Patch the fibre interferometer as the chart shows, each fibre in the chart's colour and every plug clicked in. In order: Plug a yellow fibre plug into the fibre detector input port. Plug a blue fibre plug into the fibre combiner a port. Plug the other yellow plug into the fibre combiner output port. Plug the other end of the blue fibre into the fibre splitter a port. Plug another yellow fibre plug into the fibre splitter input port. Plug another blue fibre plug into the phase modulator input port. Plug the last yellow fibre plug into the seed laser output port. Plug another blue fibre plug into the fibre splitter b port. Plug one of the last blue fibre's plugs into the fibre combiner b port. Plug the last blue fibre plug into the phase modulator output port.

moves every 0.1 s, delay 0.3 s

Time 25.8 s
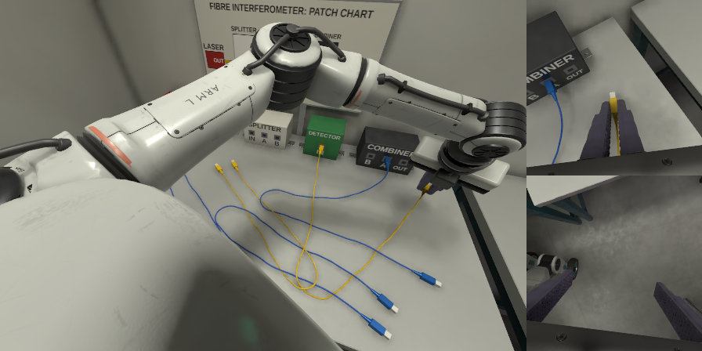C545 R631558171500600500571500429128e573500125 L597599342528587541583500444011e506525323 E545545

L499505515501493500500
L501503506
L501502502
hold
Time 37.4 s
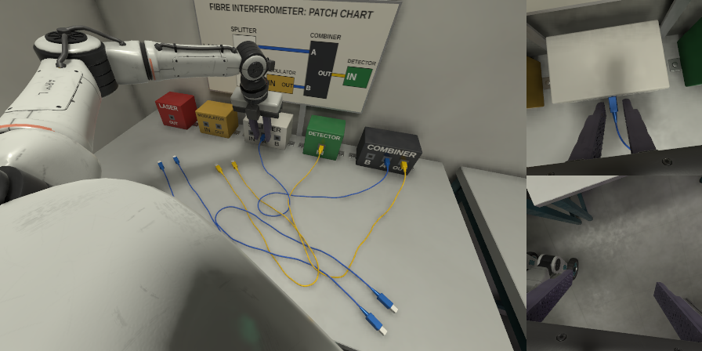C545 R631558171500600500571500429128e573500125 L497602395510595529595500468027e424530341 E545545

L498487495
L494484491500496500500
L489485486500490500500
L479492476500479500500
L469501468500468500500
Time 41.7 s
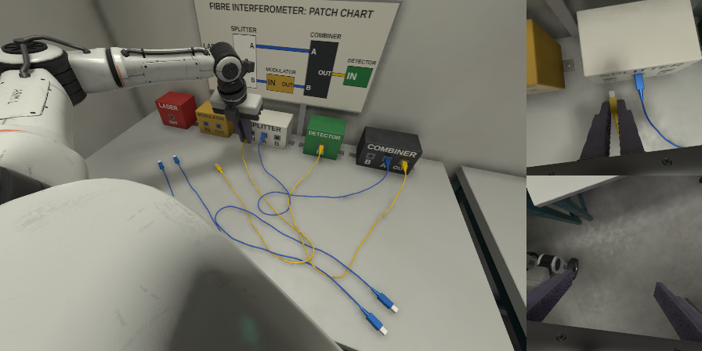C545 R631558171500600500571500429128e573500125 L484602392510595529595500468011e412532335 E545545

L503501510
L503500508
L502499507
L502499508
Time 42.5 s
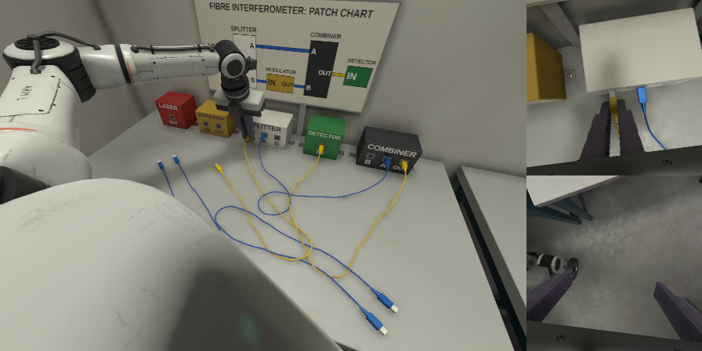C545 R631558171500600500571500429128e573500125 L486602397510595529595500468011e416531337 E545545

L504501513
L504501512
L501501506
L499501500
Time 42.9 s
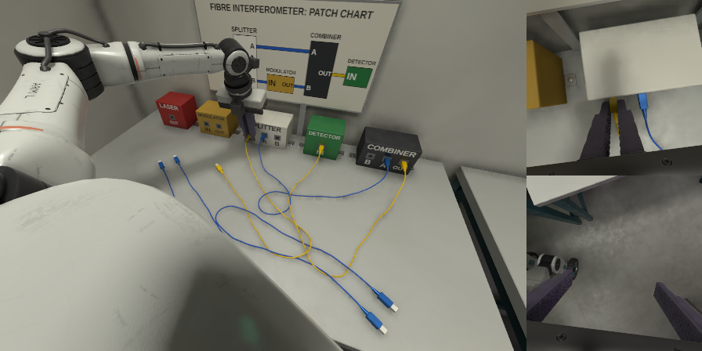C545 R631558172500600500571500429128e573500126 L487602400509596527595500468011e419531339 E545545

L499501499
hold
hold
hold
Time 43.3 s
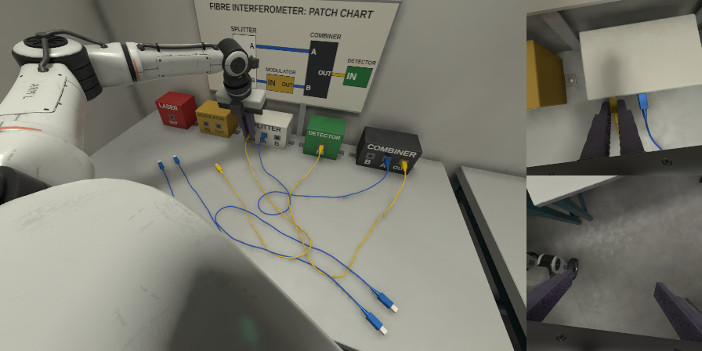C545 R631558171500600500571500429128e573500125 L486602399510595529595500468011e417531338 E545545

hold
L499501498
hold
hold
L498501498499500500516
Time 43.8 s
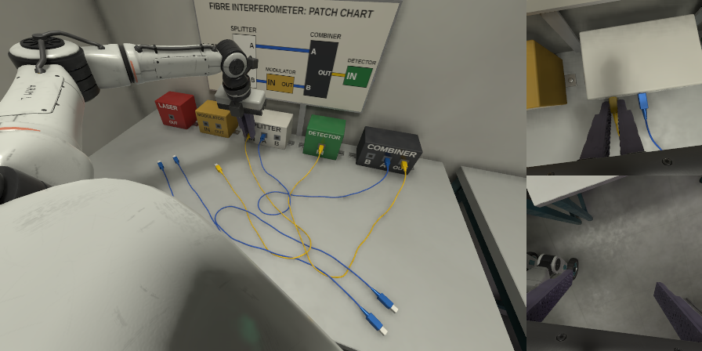C545 R631558171500600500571500429128e573500125 L486602399510595530595500468011e417531338 E545545

hold
hold
hold
hold
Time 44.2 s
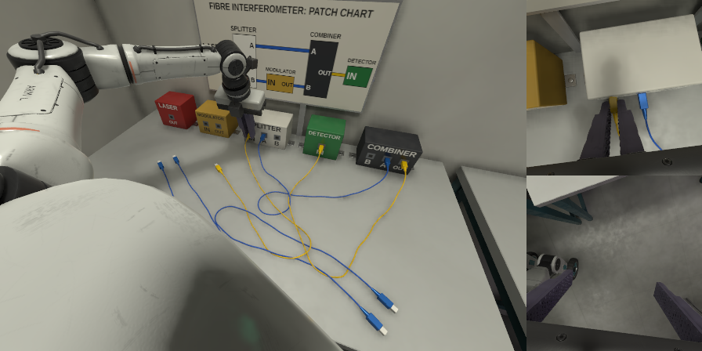C545 R631558171500600500571500429128e573500125 L486602399511595530595500468014e416531337 E545545

hold
L500496499
L499490497
L495485494500499500500
L490483491500496500500
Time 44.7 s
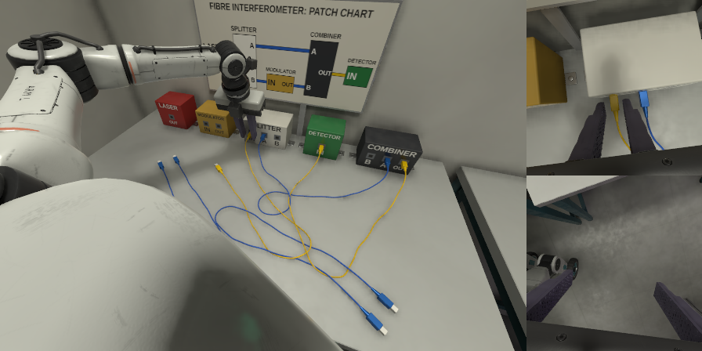C545 R631558171500600500571500429128e573500125 L486602398510595529595500468027e416531337 E545545

L477486488500490500500
L460493485500482500500
L448499483500477500500
L444503482499475501500
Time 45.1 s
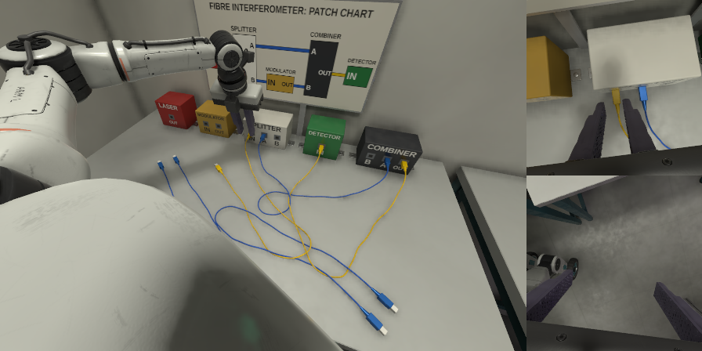C545 R631558171500600500571500429128e573500125 L483597396510595530596500470027e413531336 E545545

L444505482499474501500
L444506483499474500500e474518472
L444507483499474500500e476519472
L445510483500474501500e479517472
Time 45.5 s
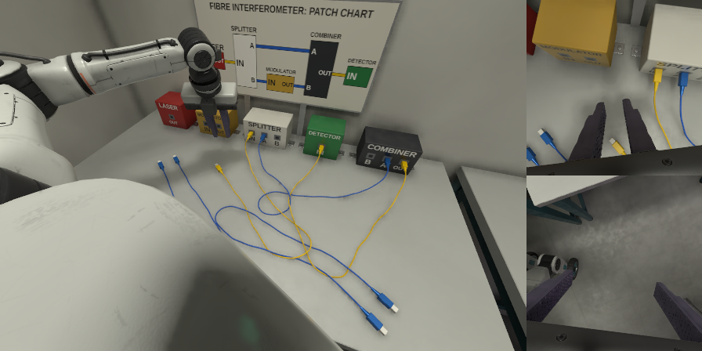C545 R631558171500600500571500429128e573500125 L463595388500595531600500503027e400537326 E545545

L453511485500478501500e484515475
L468510490499486501500
L483508495499492501500
L494506498
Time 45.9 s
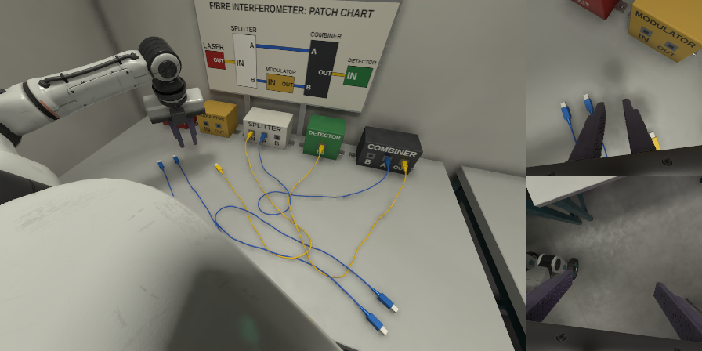C545 R631558171500600500571500429128e573500125 L435599380486595528589499546027e387546311 E545545

hold
hold
L500500500
hold
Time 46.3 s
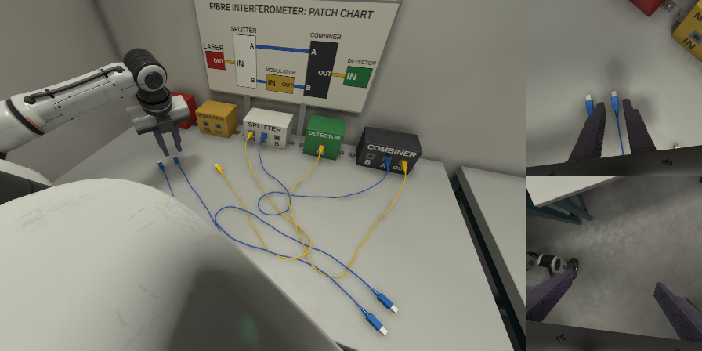C545 R631558171500600500571500429128e573500125 L428602378483595526584500555027e386548308 E545545

hold
hold
hold
L501500501
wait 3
L499507500
L499515501
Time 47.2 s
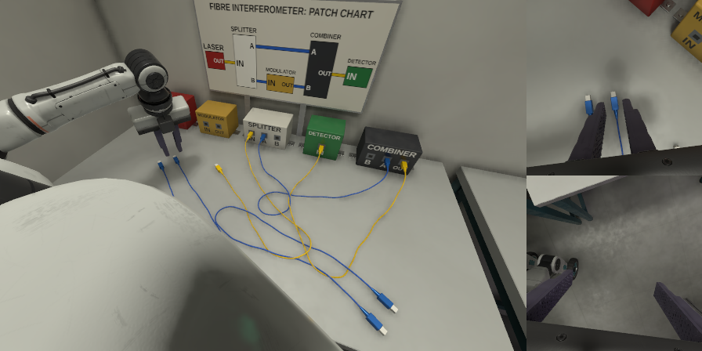C545 R631558171500600500571500429128e573500125 L428602378483595526584500555027e386547309 E545545

L499518501
L499517501
L500514501
L500510500500500500473
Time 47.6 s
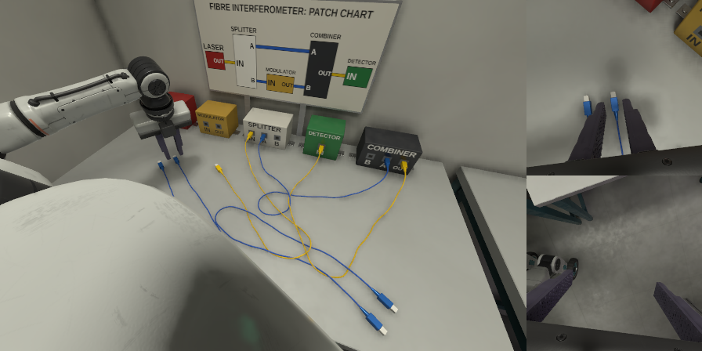C545 R631558171500600500571500429128e573500125 L428608378483595525584501555027e386547309 E545545

L500505500
hold
hold
hold
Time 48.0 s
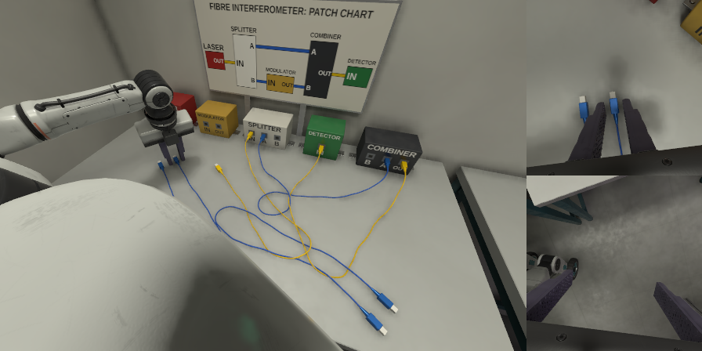C545 R631558171500600500571500429128e573500125 L428612378483595525584501555027e386547309 E545545

hold
L500498500
L500491500
L500484500500501499500
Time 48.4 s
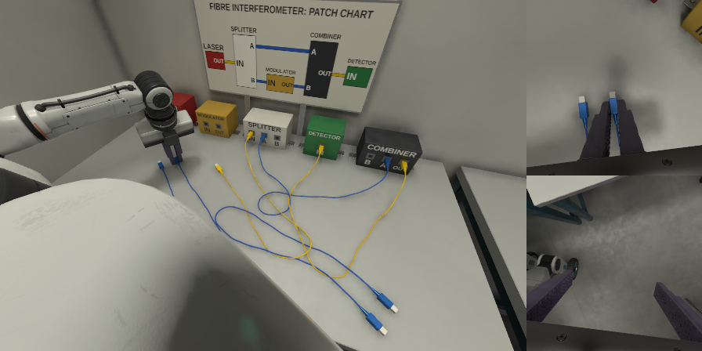C545 R631558171500600500571500429128e573500125 L428612378483595526584501555011e386547309 E545545

L503479504500505499500e500502500
L506477510500511500500e503501505
L512481522500524501500e505497509
L519488534500538500500e508495513
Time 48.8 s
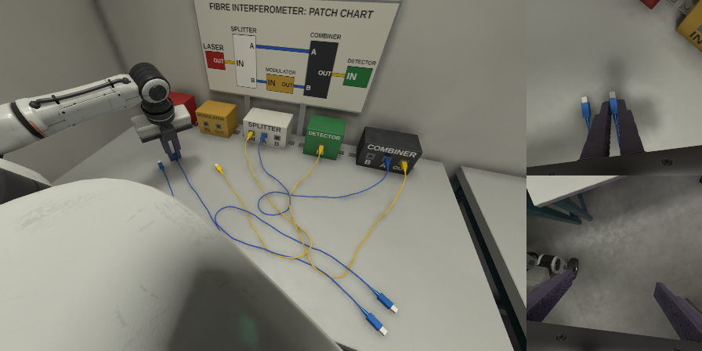C545 R631558171500600500571500429128e573500125 L428607379484595526585500553011e386547308 E545545

L523494542501544500500
L524499544501543500500
L520504537501533500500
L514506529501521500500
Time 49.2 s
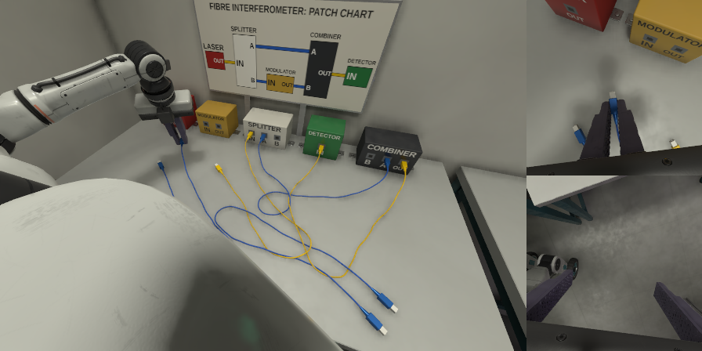C545 R631558171500600500571500429128e573500125 L435600390497595530599500512011e388546312 E545545

L507505516501510500500
L503503506501503500500
hold
L500501501
